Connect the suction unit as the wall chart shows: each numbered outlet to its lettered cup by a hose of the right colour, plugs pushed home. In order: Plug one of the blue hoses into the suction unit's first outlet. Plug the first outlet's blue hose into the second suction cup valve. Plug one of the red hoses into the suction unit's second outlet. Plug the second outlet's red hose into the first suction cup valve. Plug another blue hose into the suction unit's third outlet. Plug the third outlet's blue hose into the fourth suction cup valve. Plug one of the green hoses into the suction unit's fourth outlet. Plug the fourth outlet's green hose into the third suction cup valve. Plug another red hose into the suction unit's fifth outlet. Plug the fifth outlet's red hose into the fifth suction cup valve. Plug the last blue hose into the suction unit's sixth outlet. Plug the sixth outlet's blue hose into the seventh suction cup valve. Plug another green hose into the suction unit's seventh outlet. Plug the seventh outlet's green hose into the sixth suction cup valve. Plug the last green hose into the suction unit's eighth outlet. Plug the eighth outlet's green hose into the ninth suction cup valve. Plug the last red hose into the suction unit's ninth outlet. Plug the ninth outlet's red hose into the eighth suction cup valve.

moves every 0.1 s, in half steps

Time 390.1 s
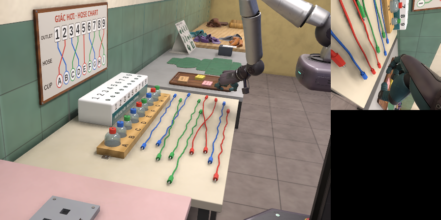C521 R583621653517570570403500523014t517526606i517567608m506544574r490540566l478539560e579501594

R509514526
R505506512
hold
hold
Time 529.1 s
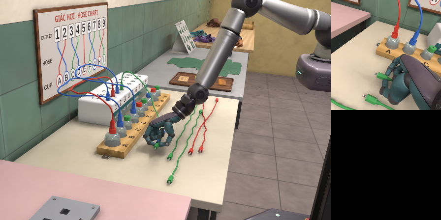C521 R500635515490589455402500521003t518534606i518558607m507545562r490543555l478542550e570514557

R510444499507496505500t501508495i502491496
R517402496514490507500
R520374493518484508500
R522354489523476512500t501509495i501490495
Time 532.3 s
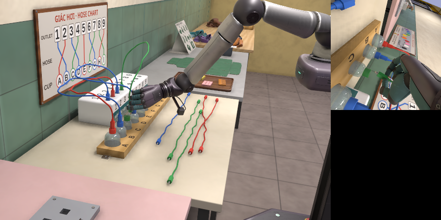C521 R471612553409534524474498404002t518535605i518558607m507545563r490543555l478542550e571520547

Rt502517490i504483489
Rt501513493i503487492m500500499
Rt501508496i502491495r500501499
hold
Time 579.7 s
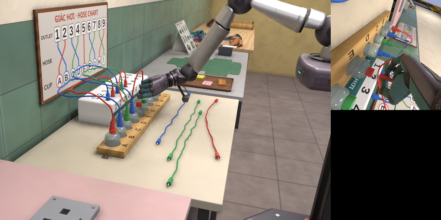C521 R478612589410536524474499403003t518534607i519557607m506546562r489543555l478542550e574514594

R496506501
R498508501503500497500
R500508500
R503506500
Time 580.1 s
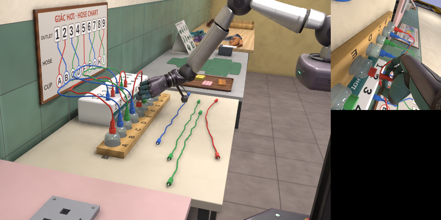C521 R477614589410537524475502403003t518534607i519557607m506546562r489543555l478542550e573516593

R503506500
R503506500
R501506502
R501508502t501512494i501489495
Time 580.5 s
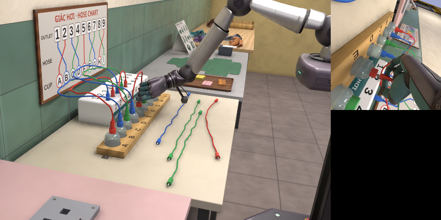C521 R477615589410537524475502403003t518534607i519557607m506546562r489543555l478542550e573516593

R503508500t502514492i502488493
R503498500t502516491i502486492
Rt503517490i503485491
Rt503517491
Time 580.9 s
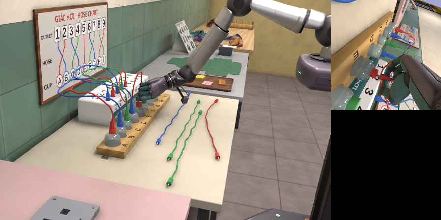C521 R477615589410537524475502403002t517534606i519557607m506546562r489543555l478542550e573516593

hold
hold
R501498502
R501498502498500501500t502514492i502487493
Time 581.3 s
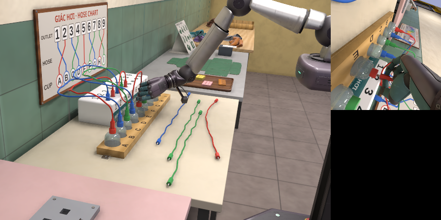C521 R477615589410537524475502403002t517534606i519557607m506546562r489543555l478542550e573516593

R504498505490500506500t502510495i501490496m500500499
R505498506482500510500
R505502506481500508500i502490495m500499500
R504504505t502512494i502489494m500500501
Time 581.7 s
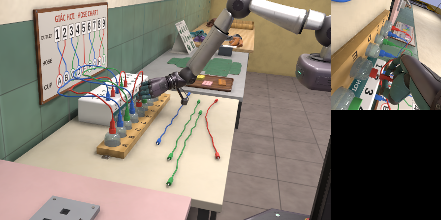C521 R477615589409535521475493403003t517534607i518557608m506545562r489543555l478542550e574519596

R503508503493500504500t502514492i503487493
R503512503496500501500t502516491i503485492
R503514503496500501500t503518489i504484490
R503516503496500501500t504520488i504482488
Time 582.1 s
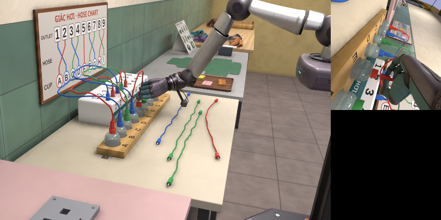C521 R477615589408535520475489404002t516534606i518557607m506545563r489543555l478542550e574521597

R503518503t504521487i504480487
R504522502
R501498502
R504496502i504480487
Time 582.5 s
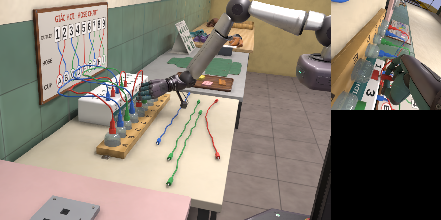C521 R477616589408534519475487404000t514536605i519557607m506545563r489543555l478542550e574523597

hold
hold
hold
R501498502
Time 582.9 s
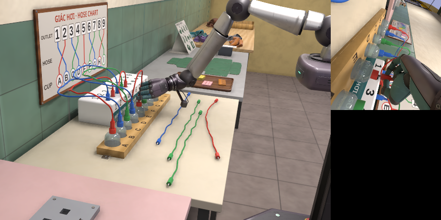C521 R477615589408535519475488404001t515536605i519557607m506545563r489543555l478542550e574521597

Rt505518490i504482489
Rt504514493i502486492m500500499
R504498502t504509496i502490495
R504494502t503510496
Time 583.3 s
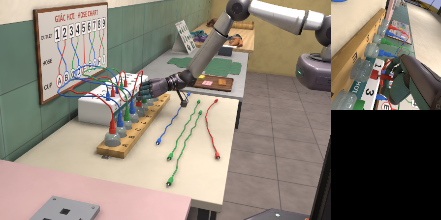C521 R477615589408534519475488404001t516535606i520557608m506545562r489543555l478542550e574521597

R503492503t503512494i501488493
R501490502497504500500t503515492i502486492m500500501
R502490499496508501500t502511495i501490495
R500496497494510502500
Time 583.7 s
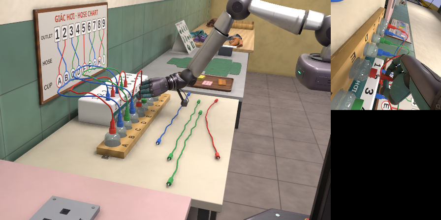C521 R478614590409535521473486405002t516534606i518557608m506545562r489543555l478542550e574520597

R500502497496508501500
R500508497496506501500
R502508499
R503506500
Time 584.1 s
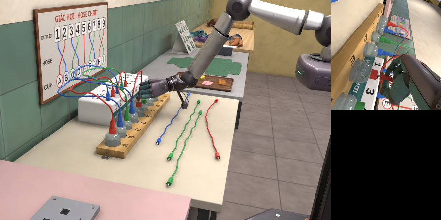C521 R477615589409535523470484406002t516534607i518557608m506545563r489543555l478542550e574521597

R503506500
R503508500t503513493i502488493
R503510500t504515492i503486492
R501498502t504518490i502483490
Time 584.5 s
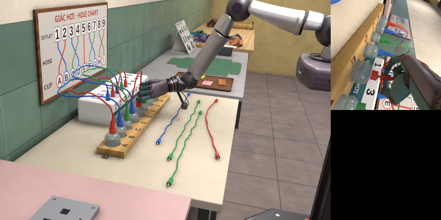C521 R477615589409534523469483406001t515535606i522557608m506545563r489543555l478542550e574522597

Ri499484490
hold
hold
R503498500
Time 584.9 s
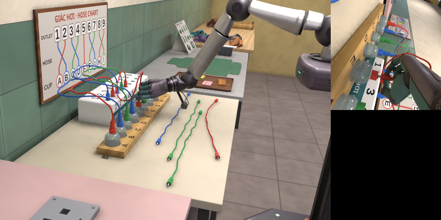C521 R477615589409535524469484406001t515535606i519557608m506545563r489543555l478542550e574521597

hold
R503500500501500502500t504514493i502487492m500500499
R504502502501500504500t504510495i501490495
R504506502498500507500
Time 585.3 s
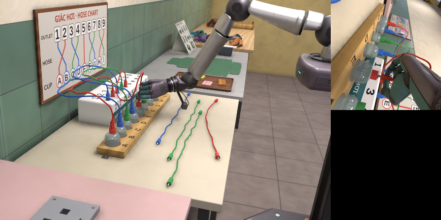C521 R477615589409534524469484406002t515535606i518557608m506545562r489543555l478542550e574522597

R504508502t504511495
R501510502495500504500t504514493i503488493m500500501
R501512502496500501500t504516491i503486491
R501514502496500501500t504518490i503484490
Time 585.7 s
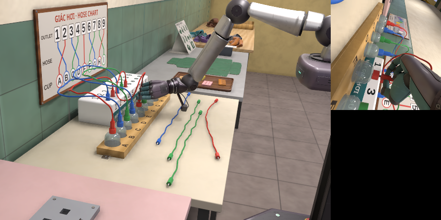C521 R478616590408532523470481407002t515535606i519557607m506545563r489543555l478542550e574524598

R503516500t505520489i504482489
R503518500t505521487i504481487
R504520502t506521488
R504520502
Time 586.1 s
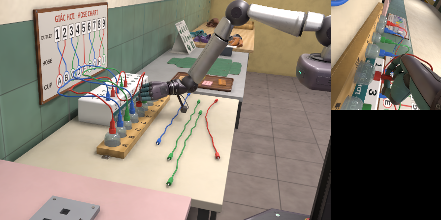C521 R478618589408532523470480407000t514536605i519557607m506545563r489543555l478542550e574526598

R501496502500500500500
hold
hold
hold
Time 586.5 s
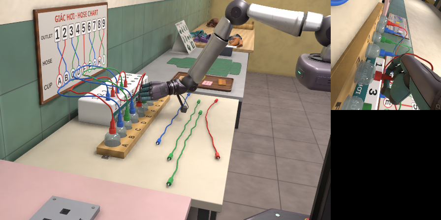C521 R477617590408532523470480407000t515536606i519557607m506545563r489543555l478542550e574526598

hold
hold
Rt505519489i504482489
R503498500t505516491i503484491m500500499
Rt504512494i502489494m500499502r500499502l500499501
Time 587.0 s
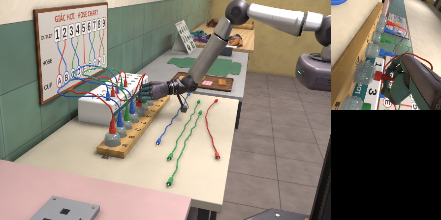C521 R477617590408532523470480407001t515535606i519557607m506545563r489543555l478542550e574525599

Rt503501499i500500498m500499506r500499504l501498504
R503498500t502493501i499509500m500497509r501496507l501497507
Rt502492501i499511500m500499506r500498506l501498505
Rt502490502i499511500r500499503l500499503
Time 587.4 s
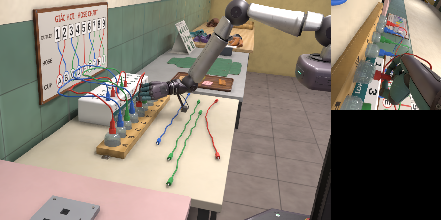C521 R478617590408532523470480407006t517532606i518562607m506543570r490540561l478539555e574525599

Rt500496500i499505500m500501504r500500502l500500502
Ri500501500r500500502l501500503
Ri500498500l501500503
Rr500500502l501500503
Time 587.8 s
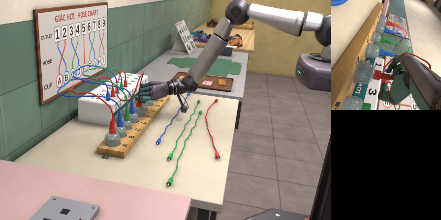C521 R478617590408532523470480407016t517526607i517569607m506544574r490540564l479539559e574525598

R504498499r500500502
R525494495
R548490488499504498500
R585484482496510495500l500500499
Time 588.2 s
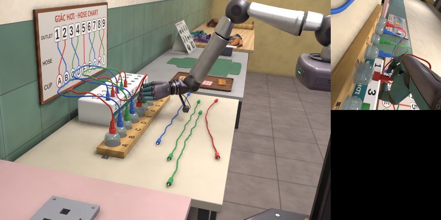C521 R480617589408532523470480407015t517526606i517567607m506544574r490540566l479539561e574523599

R615480478494518490500
R638480489491528484500
R647484508490536479500
R640492543490542477500
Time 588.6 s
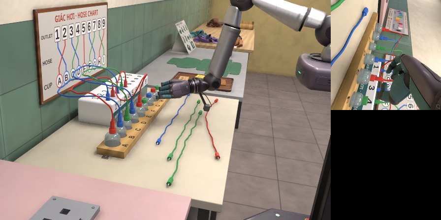C521 R499614587414539532458478412015t517526606i517567607m506544574r490540566l479539560e578510600

R626500576490546477500
R610506606490548477500
R595510624492550478500e536470545
R580512637493552480500e536476545
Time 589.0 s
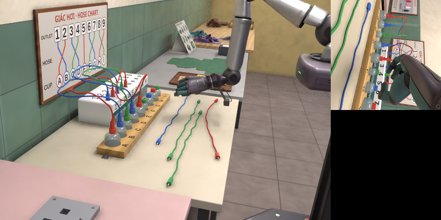C521 R521614601431552550433481428015t517526606i517567607m506544574r490540566l479539560e583502606

R569514641494552481500e535482544
R553512647494554484500
R541512649493554485500
R531510653492556488500
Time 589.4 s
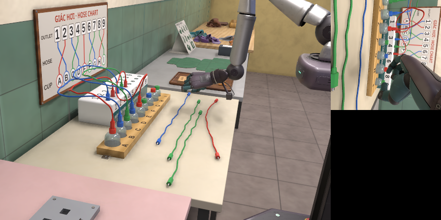C521 R534618630460562567410488457015t517526606i517567607m506544574r490540566l479539560e589499613

R522510652494556490500
R517510652495556491500e510506518
R512510653495554491500e505514515
R510512644495552491500e498520510
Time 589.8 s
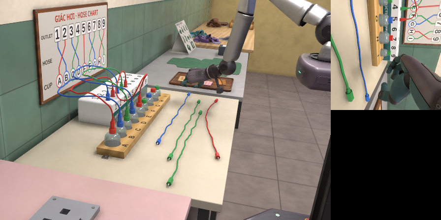C521 R539620657487566574401492490015t517526606i517567607m506544574r490540566l479539560e591500617

R511510636498550491500e489526502
R508510617498544491500
R507506600499536493500
R503504574498526494500
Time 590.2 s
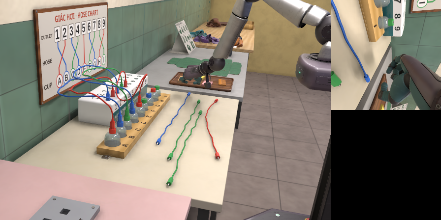C521 R541622677509568573401497515015t517526606i517567607m506544574r490540566l479539560e590504617

R500502552499518496500
R499500530
R499500514
hold
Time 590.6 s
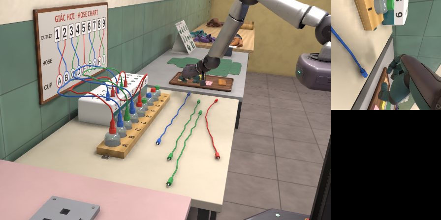C521 R541623686518568571403500525015t517526606i517567607m506544574r490540566l479539560e588507616

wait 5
R503500497
hold
hold
R502498499
hold
hold
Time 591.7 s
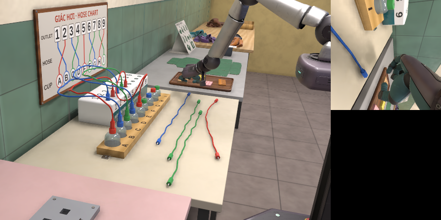C521 R541623686518568571403500525015t517526606i517567607m506544574r490540566l479539560e588507616

R499542498
R497584500
R499598498
R500576500500500500500e492570512
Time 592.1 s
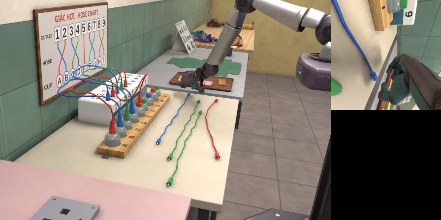C521 R541632686518568571403500525015t517526606i517567607m506544574r490540566l479539560e585517617

R502550499e498548510
R502536499e499538508
R503522500
R503514500
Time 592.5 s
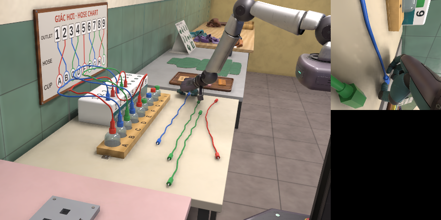C521 R541641686518568571403500525014t516526606i517567607m506544574r490540566l479539560e585524619

Ri500501501
hold
Rt501504501i500497502
hold
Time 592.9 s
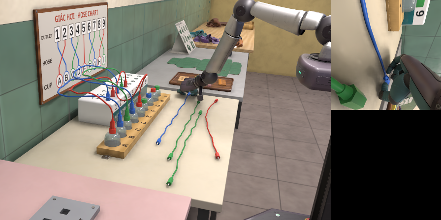C521 R540641686518568571403499525013t516527606i518566607m506544574r490540566l479539560e585524619

Ri501496501
R506510498t502503500i501496501
Rt502503500i501496501
Rt501499500i500496501
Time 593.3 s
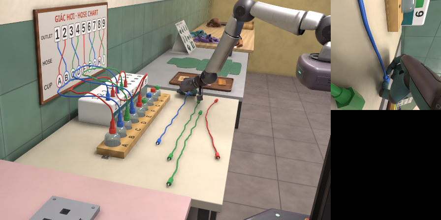C521 R540641686517568571403499525008t517531606i518563608m506544574r490540566l479539560e585524619

Rt501497500i500495500
hold
Ri501495500
Rt501500500i500499500
Rt501508498i501494497m500500498r500500498l500500498
Rt502515494i503487493m500500497r500500497
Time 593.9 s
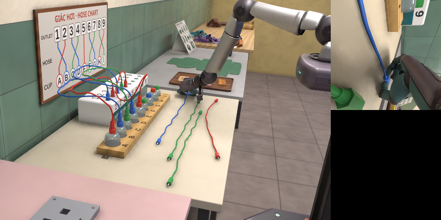C521 R540641686517568571403499525008t517530606i518561607m507544574r490540566l479539560e585524619

Rt503519491i504483490m500500497l501500497
Ri503484492m500500497r500500497
Rt502516492m500500497r500500497l501501497
Ri503485493m500500497
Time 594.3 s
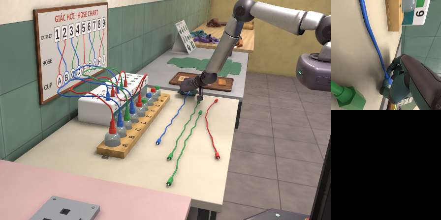C521 R540641686518568571403499525001t517535604i519558606m507544570r490540562l479539556e585524619

Ri503484492m500500497r500500497l500500498
Rm500500497l500500498
R507502499m500500497r500501497l500500498
R507492499
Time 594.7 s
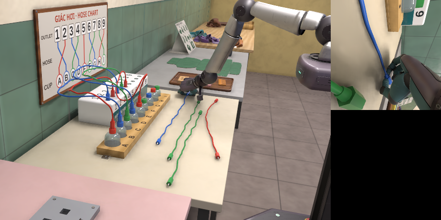C521 R540641686518568571403499525001t518535605i519558606m507544567r490540559l479540554e585524619

R507474499m500500497r500501498l500501498
R506454500
R503450500t501511494i502487492m500501498r500501498
R502466499t500506497i501491495m500501498l500501498
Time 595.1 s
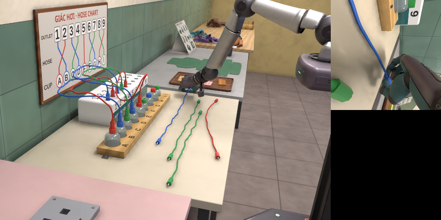C521 R541635686518568571403500525001t518535605i519558607m507544563r490541557l478541552e586518618

Rt500504498i500493496l500501499
Rr499501499
Rr499502500
hold
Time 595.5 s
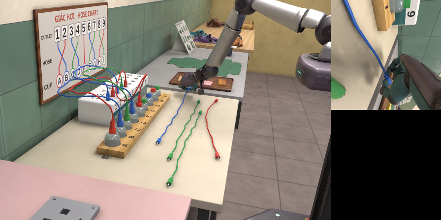C521 R541634686518568571403500525002t517535605i518558607m507545562r490542556l478542551e586517618

R500486497497502503500
R497464497492502509500t501506497i502492495m500500501
R496442495486504515500
R495432497483506517500t501508497i502490495
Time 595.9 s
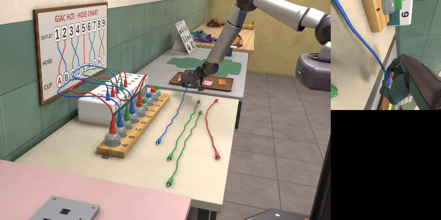C521 R540629685516572568404497526002t518534605i519558607m507545562r490543556l478542551e588512619

R491412492479508521500e551420520
R487384490471512528500
R479356484466516534500
R474346475465522536500t501511495i502488493
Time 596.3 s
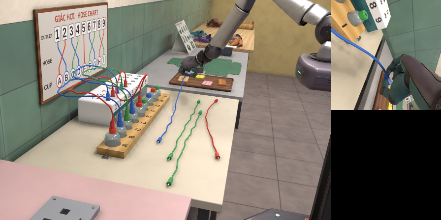C521 R538615684510581557406488532002t518534606i519557607m507545563r490543556l478542551e598495621

R462354459465528536500t501513494i503486492
R452366441466532534500t501515492i503485490
R439384420468534533500t501513493i503487491e488428400
R432400403471536530500t500509496i502490494m500500499r500500499e470442379
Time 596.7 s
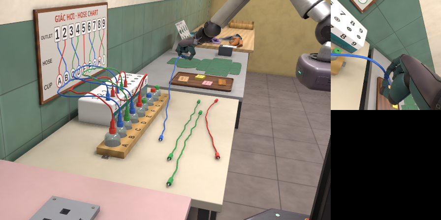C521 R529588674497593536419477553002t518534606i519557608m507545563r490543556l478542551e602479610

R426416389474538531500t501511495i503488493e461460368
R420430379475538529500t501513494i503486492e465472380
R417444376475538532500t502515492i504485490m500500501e476484410
R415458376476536534500t502517491i504483488m500500501
